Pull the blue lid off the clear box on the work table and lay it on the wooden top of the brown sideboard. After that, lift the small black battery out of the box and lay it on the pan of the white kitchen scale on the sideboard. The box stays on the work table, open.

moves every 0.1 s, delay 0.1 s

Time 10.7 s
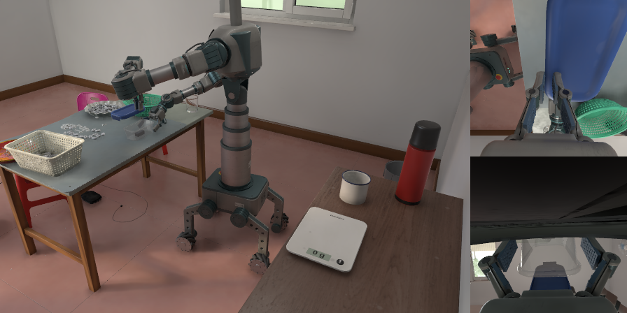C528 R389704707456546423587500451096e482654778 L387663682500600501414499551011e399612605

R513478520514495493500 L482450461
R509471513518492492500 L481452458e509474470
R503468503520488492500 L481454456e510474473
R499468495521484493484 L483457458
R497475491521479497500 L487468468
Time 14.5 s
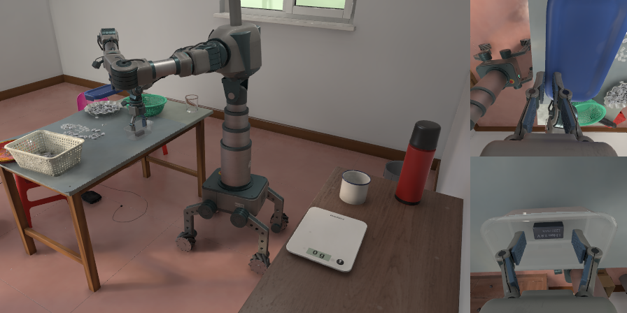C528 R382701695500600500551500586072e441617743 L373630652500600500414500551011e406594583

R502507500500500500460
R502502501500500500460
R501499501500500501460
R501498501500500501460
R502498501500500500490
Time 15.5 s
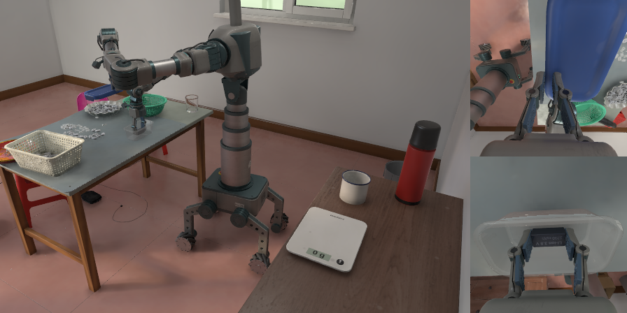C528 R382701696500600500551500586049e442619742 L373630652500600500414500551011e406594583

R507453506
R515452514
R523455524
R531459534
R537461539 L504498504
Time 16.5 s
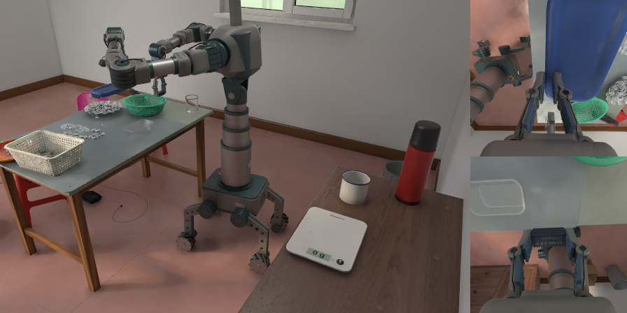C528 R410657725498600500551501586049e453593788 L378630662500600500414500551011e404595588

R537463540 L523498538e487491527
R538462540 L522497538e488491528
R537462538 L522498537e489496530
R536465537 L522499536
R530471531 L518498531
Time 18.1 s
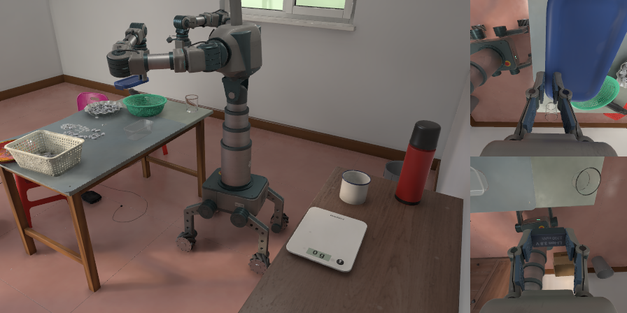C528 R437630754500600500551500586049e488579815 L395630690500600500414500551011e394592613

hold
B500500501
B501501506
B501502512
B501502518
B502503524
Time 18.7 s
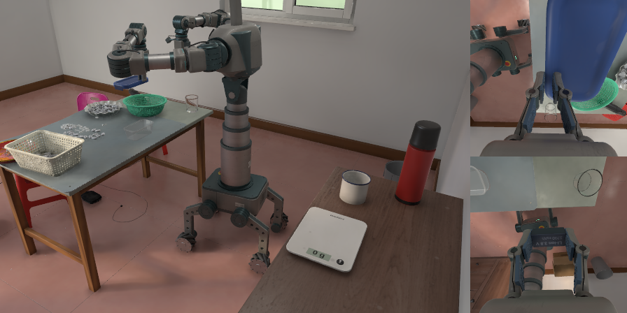C528 R435630753500600500549500587049e485579814 L394630688500600500413500549011e395592610

B503504531
B504504537
B504505542
B504506547
B504507553
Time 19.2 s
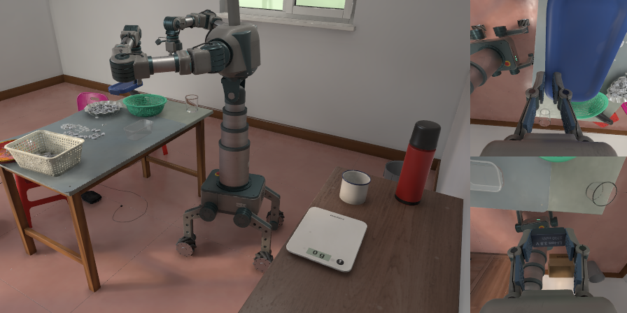C528 R424630742500600500538500593049e466579809 L392630672500600500407500538011e402592595

B505507558
B506507562
B506508566
B506509570
B506509573
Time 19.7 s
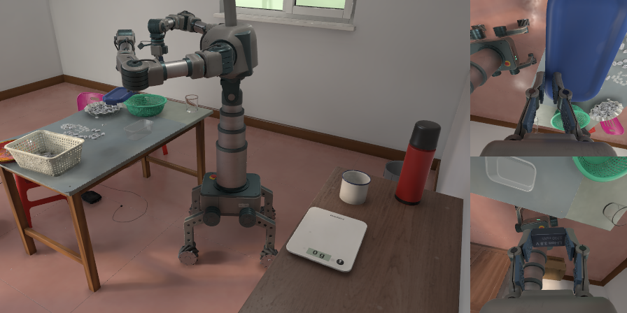C528 R408630718500600500516500599049e434579793 L392630643500600500401500516011e420592570

B507509576
B507510579
B507510581
B507510582
R502498499 B507510583
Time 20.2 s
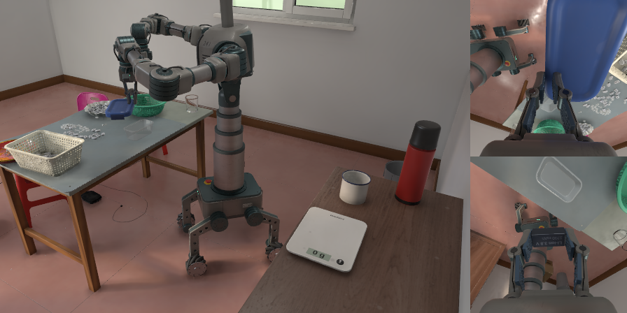C528 R396630683500600500487500599049e399579762 L403630607500600500401500487011e451592545

B507511584
B507511584
B507511583
B507510583
B507510582
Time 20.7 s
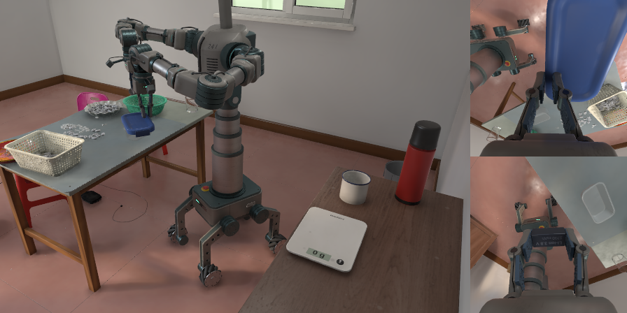C528 R396630642500600500456500590049e373579718 L426630572500600500410500456011e491592529

B507510580
B507510577
B506509575
B506509572
B506508569
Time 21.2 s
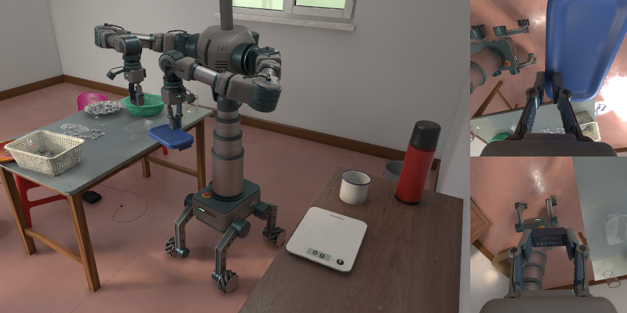C528 R407630606500600500431500573049e363579672 L457630548500600500427500431011e532592527

B506508564
B505507560
B505507556
B504506551
B504506545
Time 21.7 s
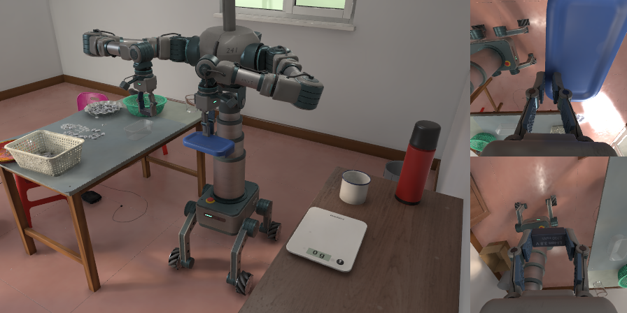C528 R424630580500600500416500554049e365579634 L486630536500600500446500416011e564592533

B504505539
B503504534
B502503528
B502502522
B502502516
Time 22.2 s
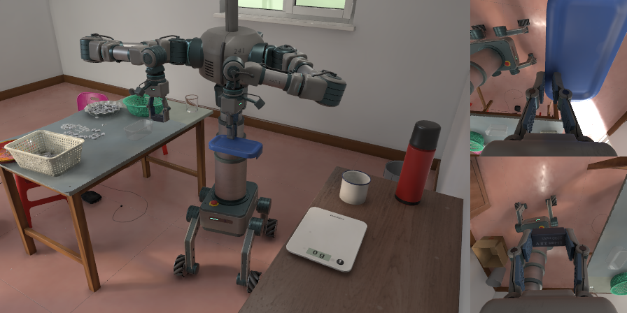C528 R436630567500600500409500541049e370579612 L504630533500600500459500409011e582592541

B501501510
hold
B503498504
B509494510
B515490517
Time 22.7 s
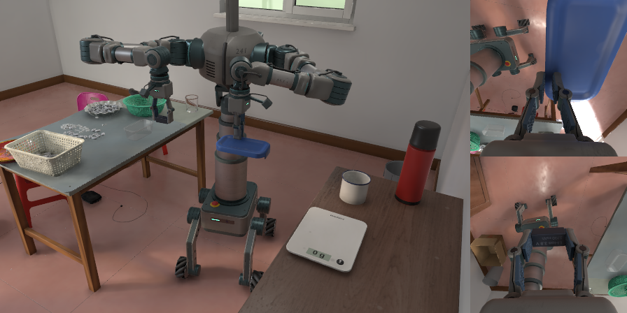C528 R440630564500600500407500538049e372579606 L509630532500600500462500407011e585592543

B521486524
B527482531
B533479538
B538476543
B542473548
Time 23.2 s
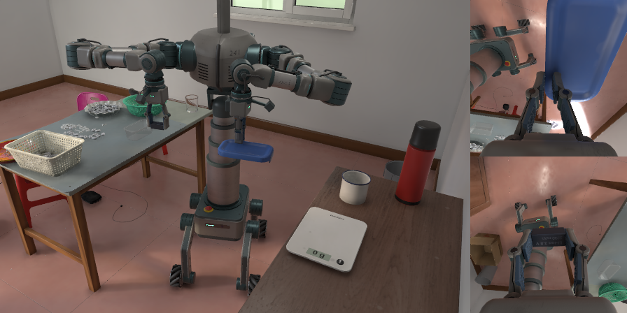C528 R437630548500600500404500528049e365579582 L510630523500600500472500404011e585592541

B546471554
B550469558
B554468561
B557466564
B559465567
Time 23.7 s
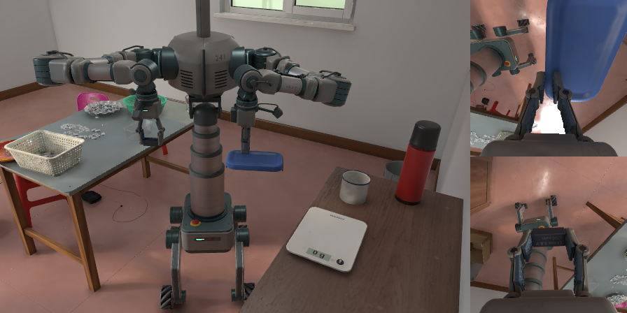C528 R438630514500600500400500507049e361579533 L514630505500600500493500400011e584592538

B560464569
B561463570
B561463569
B560464569
B559464568
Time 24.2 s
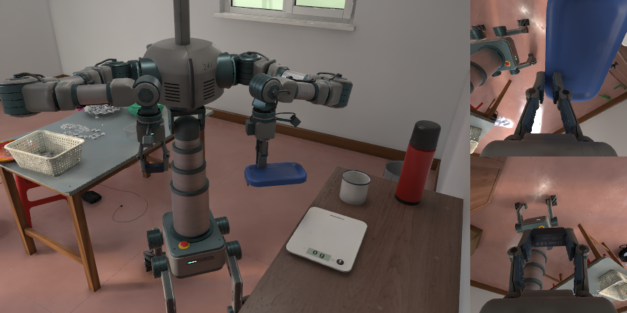C528 R450630472500600500402500481049e371579471 L525630483500600500519500402011e584592534

B558465565
B555467563
B552469560
B548470556
B544472551
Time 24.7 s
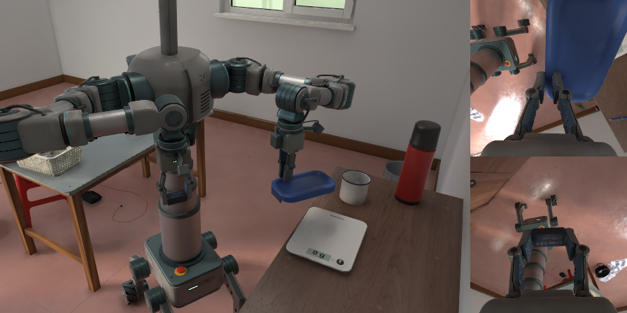C528 R470630438500600500409500458049e395579417 L541630467500600500542500409011e586592531

B540475545
B535478540
B529481534
B523484528
B518488521
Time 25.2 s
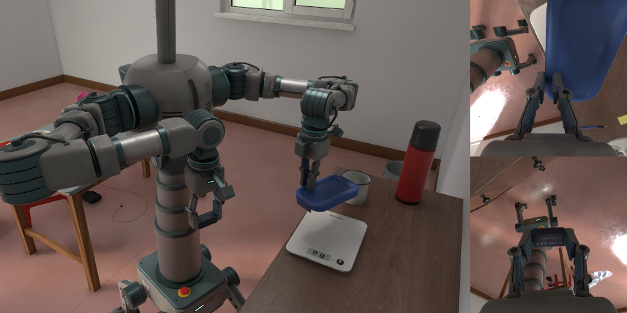C528 R489630417500600500418500443049e418579384 L554630458500600500557500418011e587592529

B512492514
B506496507
hold
hold
hold
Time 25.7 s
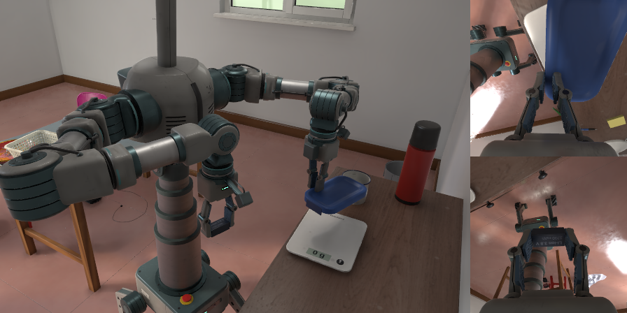C528 R495630412500600500421500439049e425579375 L558630456500600500561500421011e587592528

hold
hold
hold
hold
L499499500
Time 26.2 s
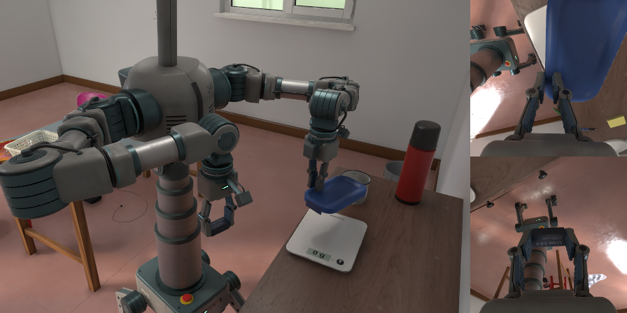C528 R495630413500600500420500439049e424579376 L558630456500600500561500420011e587592528

L498501491500504500500
L496505480500508500500
L493510464500514499500
L491514450500519499500
L490516442499522499500
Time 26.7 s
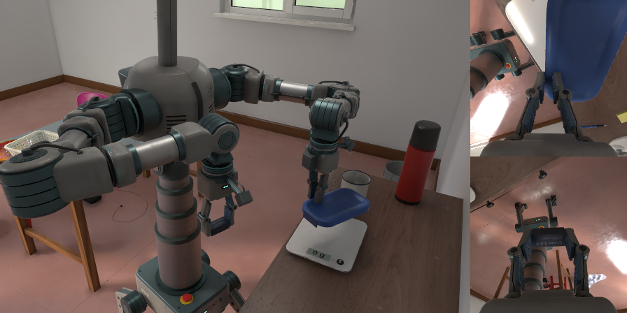C528 R495630413500600500420500439049e424579376 L556633444500600501547501412011e585593519

L489517438499524500500
L489518438499523499500
L490520442498521499500
L491524451498516499500
L493528462498510499500
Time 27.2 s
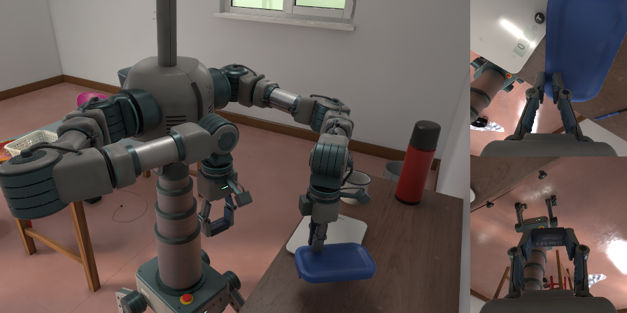C528 R495630412500600500421500439049e425579376 L550645411499600502508502400011e570596491

L497529477
L499526489e488510491
L500518497
L500510501
L500504502
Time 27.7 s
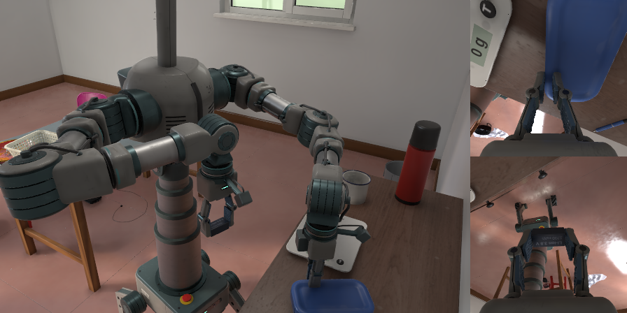C528 R495630413500600500421500439049e425579376 L549658401500600500502500400011e560601481

hold
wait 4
L500497502
hold
hold
hold
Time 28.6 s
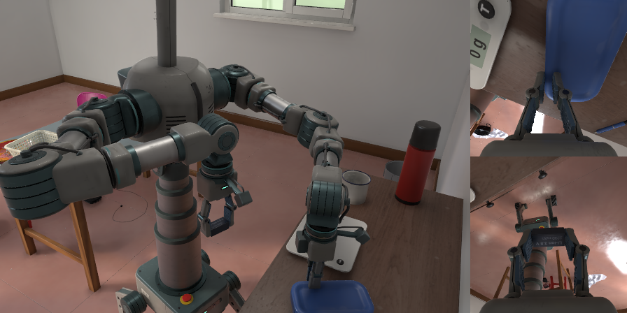C528 R495630413500600500420500439049e425579376 L549659402500600500502500400011e560602481

L500500502
L500502502
L500504502
L500504502
L500504501500501500500
L500498502500500500500
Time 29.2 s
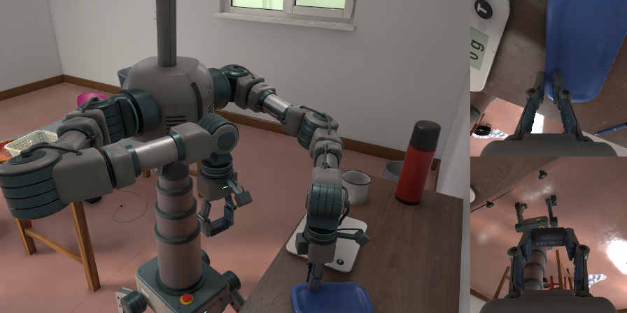C528 R495630413500600500421500439049e425579376 L549660402500600500502500400011e560603481

hold
L500498501
hold
hold
hold
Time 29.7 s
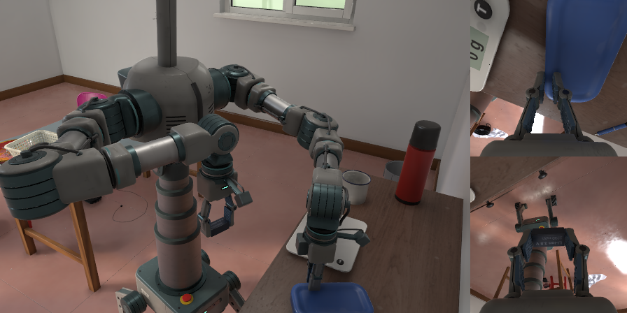C528 R495630413500600500420500439049e425579376 L549660402500600500502500400011e560603481

L500498502500501500511
hold
hold
hold
L500495501
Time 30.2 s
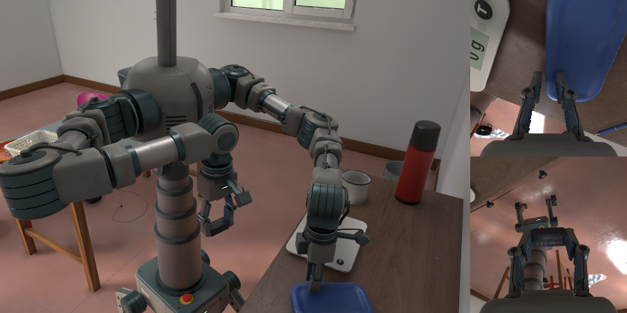C528 R495630413500600500420500439049e425579376 L549660402500600500501500400022e560603481

L500489501
L500479504500500500538
L502468510
L504460516
L507457521
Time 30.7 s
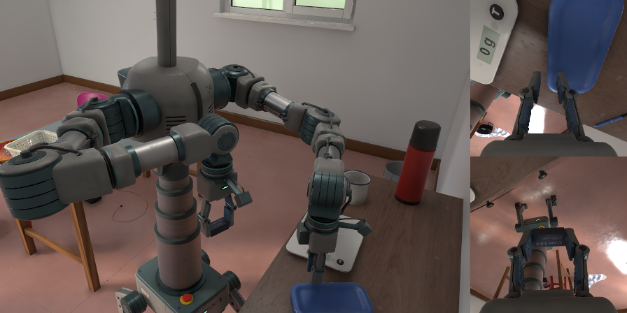C528 R495630412500600500421500439049e425579376 L549652403500600500501500400031e562599483

L507459522
L505466518e510483511
L503476513
hold
hold
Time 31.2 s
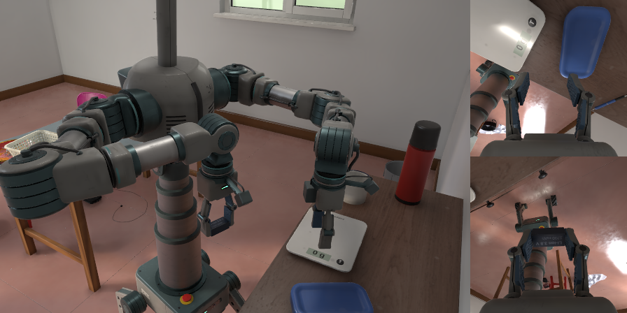C528 R495630413500600500421500439049e425579376 L552633412500600500501500400060e569590490

L500499501
hold
L501498506
L503498516
R506499505 L507497531
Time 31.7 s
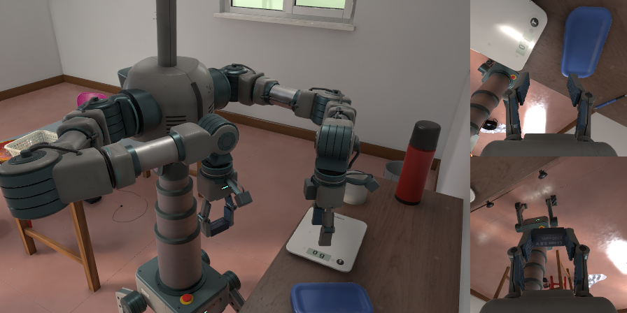C528 R495630413500600500421500439049e425579376 L552633413500600500501500400060e570590490

R517502510 L512496549
R530505517 L516496562
R544508523 L517496568e527503559
R553509527 L517496570e522501562
R556510529 L517496571e517501566
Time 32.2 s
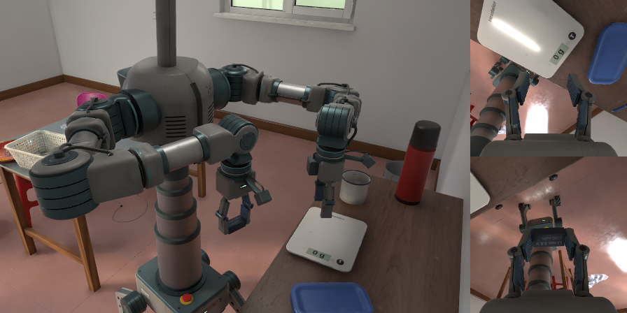C528 R507632419499600500420500439049e440579377 L559632439500600499501499400060e583592514

R556511530 L516495570
R557512530 L515496569
R558511529 L515496568
R557511528 L515496568
R554511527 L515495567
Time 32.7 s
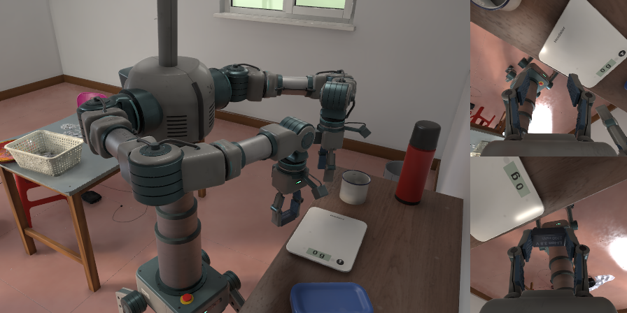C528 R539639434498600500421499439049e472583392 L568630477500600499501499400060e588593552

R551513525 L514495566501500500500
R545517522 L512495557
R537522518 L508496540
R527524512 L504498522
R517523506 L501498508
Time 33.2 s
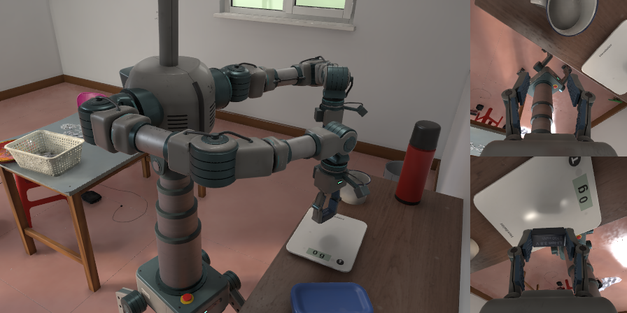C528 R566649448498600500420499439049e494589414 L576629508500600499502499400060e578590586

R508519502
R501513500
R499506499
R498502499 L498498500
hold
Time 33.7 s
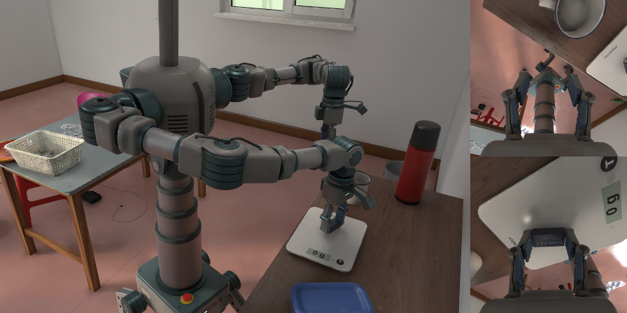C528 R571659450500600500421500439049e497595420 L577628510500600500502500400060e577590588

hold
hold
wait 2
R497497500 L498498499
L498498498
hold
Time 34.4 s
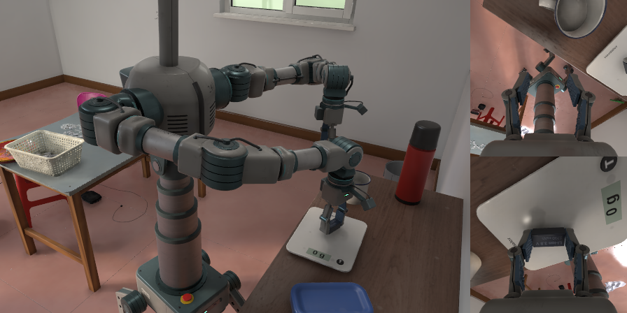C528 R571659450500600500421500439049e497595420 L577628510500600500502500400060e577590588

L498499500
hold
hold
R498500500
R498503500
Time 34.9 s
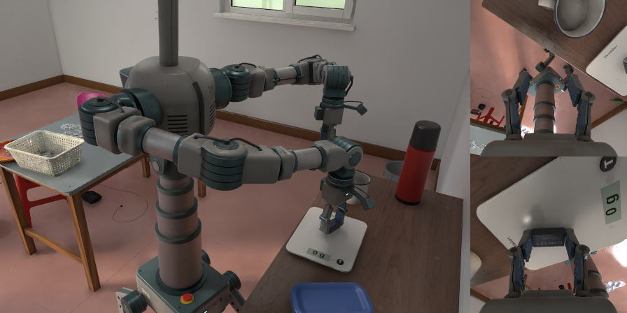C528 R571659450500600500420500439049e497595420 L576629510500600500502500400060e577590587

R498504500
R499504500
R499504500
R498504500
R498498500
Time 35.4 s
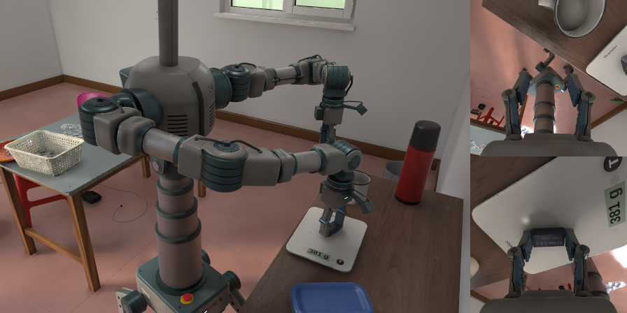C528 R571661450500600500420500439049e497596420 L576629510500600500502500400060e577590587

hold
hold
hold
hold
hold
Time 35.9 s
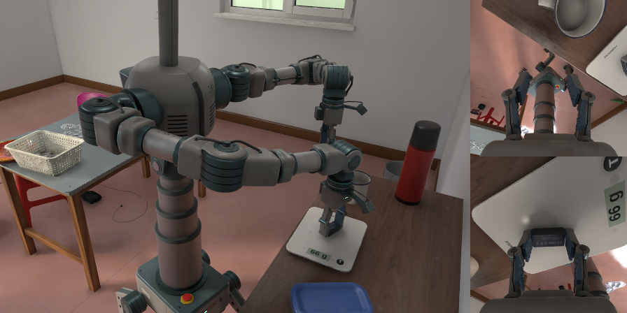C528 R571661450500600500421500439049e497596420 L576629510500600500502500400060e577590587

R499498500500500500519
hold
hold
hold
R498497500
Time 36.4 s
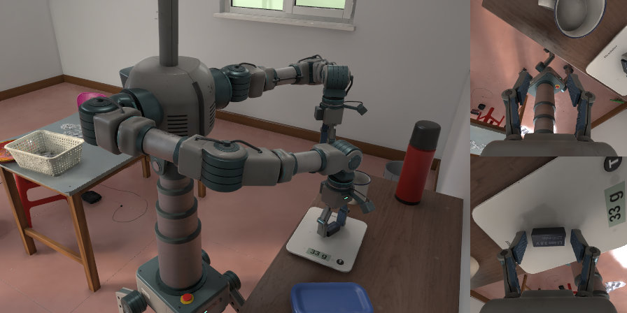C528 R571661450499600500421500439068e497596420 L576629510500600500502500400060e577590587

R498491500
R496482501500500499522
R492472506
R487465510
R483460515
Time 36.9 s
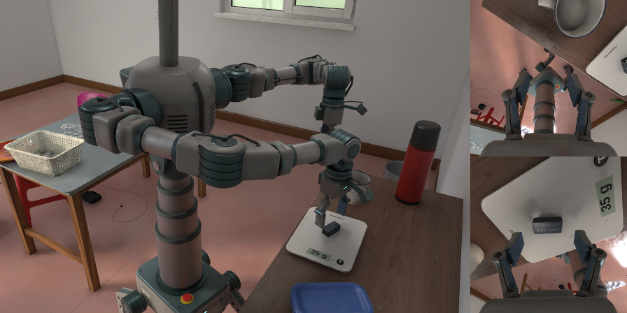C528 R569652451501600500421501439086e496592418 L576629510500600500502500400060e577590587

R481462517
R483469514500500501500
R488478510
R493488505
hold
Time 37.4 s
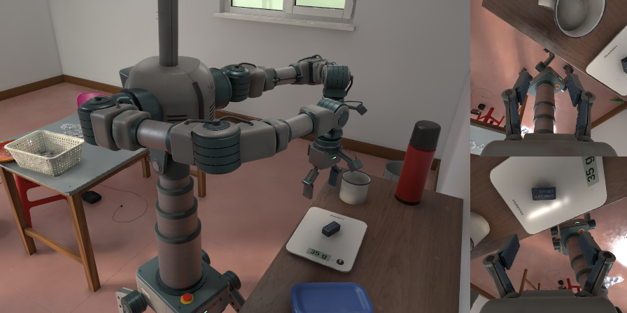C528 R562636458500600500421500439090e494582415 L576629510500600500502500400060e577590587

hold
hold
hold
hold
hold
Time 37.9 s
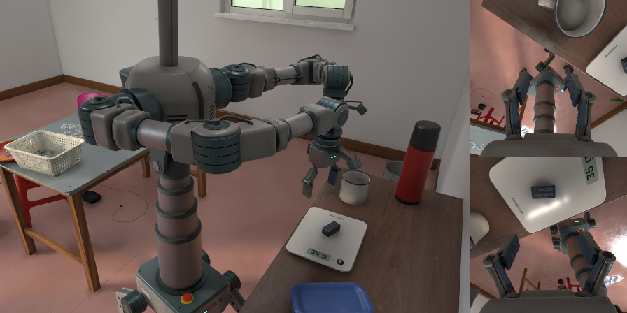C528 R562636458500600500421500439090e494582415 L576629510500600500502500400060e577590587

hold
hold
hold
hold
hold
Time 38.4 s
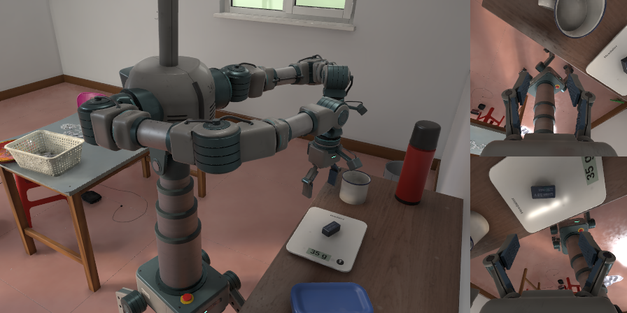C528 R562636458500600500421500439090e494582415 L576629510500600500502500400060e577590587

done
